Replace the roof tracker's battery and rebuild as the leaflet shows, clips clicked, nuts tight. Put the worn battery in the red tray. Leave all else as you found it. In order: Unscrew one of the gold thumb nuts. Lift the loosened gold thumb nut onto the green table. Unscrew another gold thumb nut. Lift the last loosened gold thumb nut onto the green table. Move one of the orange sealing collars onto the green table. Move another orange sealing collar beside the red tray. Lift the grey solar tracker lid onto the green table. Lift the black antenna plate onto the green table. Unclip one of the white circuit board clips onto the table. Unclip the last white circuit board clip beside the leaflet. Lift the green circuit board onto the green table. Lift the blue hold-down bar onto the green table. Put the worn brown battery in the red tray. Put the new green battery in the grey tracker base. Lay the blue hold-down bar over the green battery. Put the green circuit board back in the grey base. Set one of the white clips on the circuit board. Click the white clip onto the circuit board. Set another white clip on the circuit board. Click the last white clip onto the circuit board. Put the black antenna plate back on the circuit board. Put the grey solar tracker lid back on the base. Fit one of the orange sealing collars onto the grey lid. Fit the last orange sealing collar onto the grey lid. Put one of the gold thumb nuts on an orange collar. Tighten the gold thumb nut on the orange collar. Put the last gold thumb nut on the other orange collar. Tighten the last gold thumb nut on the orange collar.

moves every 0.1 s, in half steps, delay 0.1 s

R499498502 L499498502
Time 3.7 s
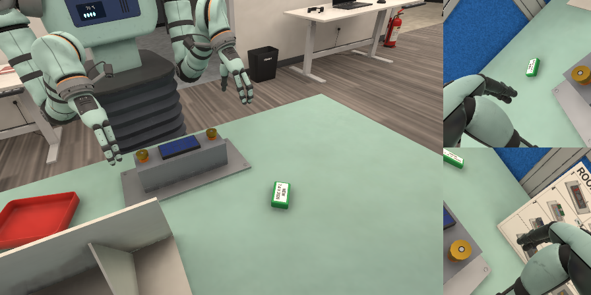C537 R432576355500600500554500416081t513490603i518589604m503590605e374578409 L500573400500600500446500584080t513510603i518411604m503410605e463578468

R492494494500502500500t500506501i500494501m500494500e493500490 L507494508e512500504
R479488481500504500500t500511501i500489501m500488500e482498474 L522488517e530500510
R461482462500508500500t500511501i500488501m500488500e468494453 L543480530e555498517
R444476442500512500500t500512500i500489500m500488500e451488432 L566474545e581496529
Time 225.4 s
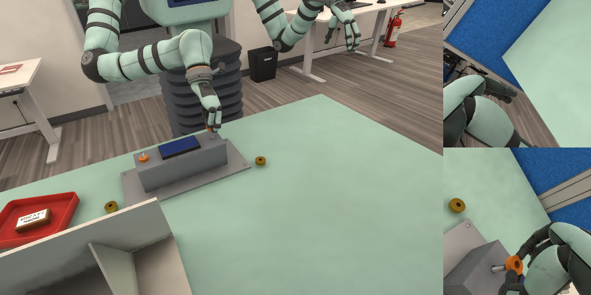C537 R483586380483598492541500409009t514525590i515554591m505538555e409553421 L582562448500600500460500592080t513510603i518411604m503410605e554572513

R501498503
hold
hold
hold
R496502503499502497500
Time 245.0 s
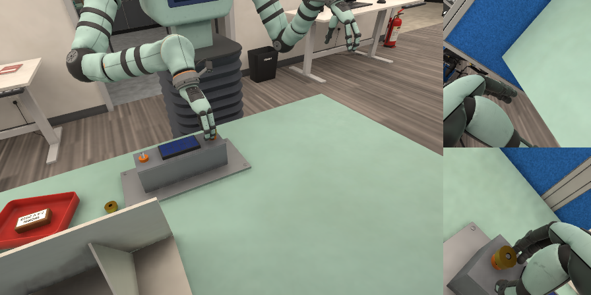C537 R481588381500600500540500409034t513517604i518564606m503563605e399552422 L582562448500600500460500592080t513510603i518411604m503410605e554572513

hold
Ri500501500
Ri500501500
hold
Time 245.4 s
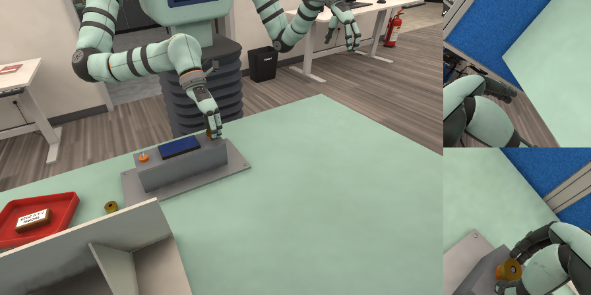C537 R484588380500600500540500409033t513516604i517562605m503562605e402552421 L582562448500600500460500592080t513510603i518411604m503410605e554572513

hold
R497496501
R497496501
hold
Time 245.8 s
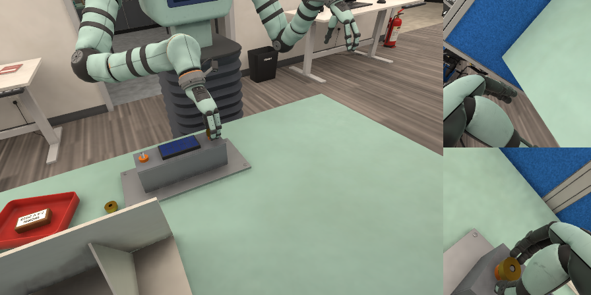C537 R484588380500600500540500409034t513516604i518562605m503562605e402552421 L582562448500600500460500592080t513510603i518411604m503410605e554572513

hold
hold
R489500487
R485500476
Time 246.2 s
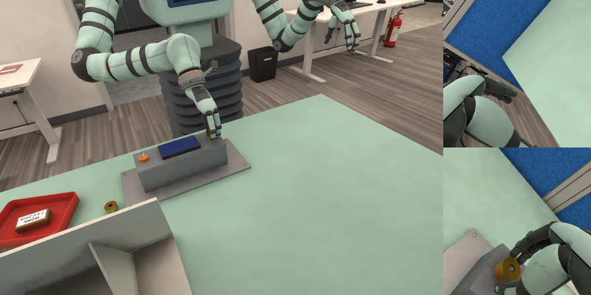C537 R484588380500600500540500409034t513516604i518562605m503562605e402552421 L582562448500600500460500592080t513510603i518411604m503410605e554572513

R521500495
R554498522
R538496538t503504500
R497496539500502500500
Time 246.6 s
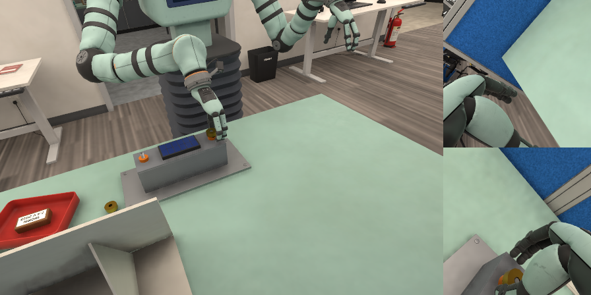C537 R489588380500600500540500409036t512514604i518562605m503562605e406552420 L582562448500600500460500592080t513510603i518411604m503410605e554572513

R451498512
R425498479
R449498459t500500501
R496498461
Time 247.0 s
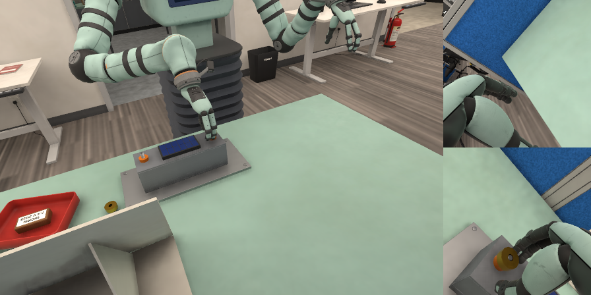C537 R479588380500600500540500408035t513517604i518564605m503563605e399553422 L582562448499600500460500592080t513510603i518411604m503410605e554572513

R548498491e547494484
R575496526
R547494543t502501499
R500496543t505505499
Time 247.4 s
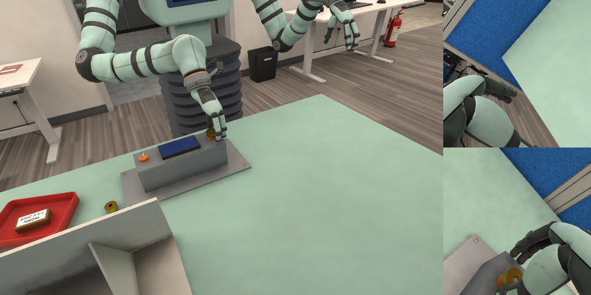C537 R488588380500600500540500408036t511514605i518563605m503562605e406552420 L582562448500600500460500592080t513510603i518411604m503410605e554572512

R450498514t501502499
R426498481
R467498478
R515496490500492500500i499495500
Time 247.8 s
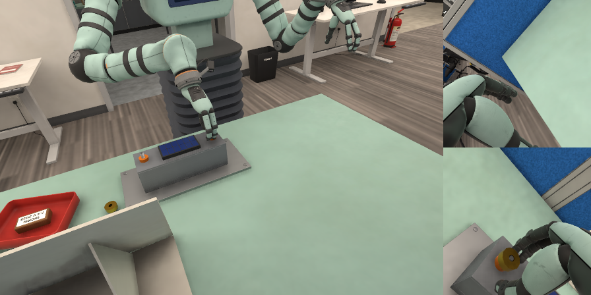C537 R480588381500600500540500408035t513517604i518565605m503564605e399553422 L582562448500600500460500592080t513510603i518411604m503410605e554572513

R526496498500456500500t500499500
R512498502500416500500
R501496503500398500500
R496494500501404498500
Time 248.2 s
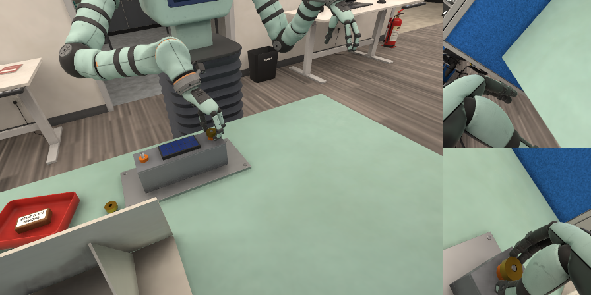C537 R484588381499600500575501434033t513516604i518562605m503562605e397548419 L582562448500600500460500592080t513510603i518411604m503410605e554572512

R495494497500442496500
R496494498499480497500
hold
hold
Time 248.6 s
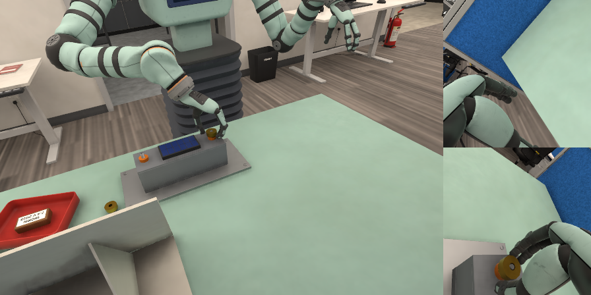C537 R483588380500600500594500465034t513516604i518562605m503562605e394541415 L582562448500600500460500592080t513510603i518411604m503410605e554572513

hold
hold
R499498502
R500498504
hold
